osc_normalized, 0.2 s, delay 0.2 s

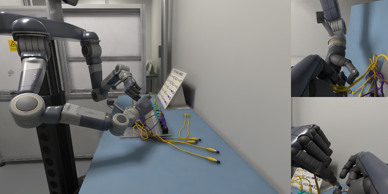R 501 -12 150, -13 92 -37, 64 36 67, 11, tips 18 28 107, 18 65 107, 7 43 73, -10 41 63, -22 40 57. L 479 -11 170, 71 -4 -70, -5 99 -10, 1, tips 13 -35 124, 16 -57 126, 7 -45 62, -11 -42 56, -22 -41 51. Base. Camera 715 -768 405, -25 93 -26, 97 26 -1

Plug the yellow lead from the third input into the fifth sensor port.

[0.041, -0.144, 0.027, -0.272, -0.006, -0.105, 0.80, 0.000, -0.007, 0.005, 0.000, 0.000, 0.000, 0.000, 0.000, 0.000, 0.000, 0.000, 0.000, 0.000, 0.000, 0.000, 0.033, 0.113, 0.008, -0.017, 0.075, 0.079, 1.00, 0.000, 0.000, 0.000, 0.000, 0.000, 0.000, 0.000, 0.000, 0.000, 0.000, 0.000, 0.000, 0.000, 0.000, 0.000, 0.000, 0.000, 0.000]
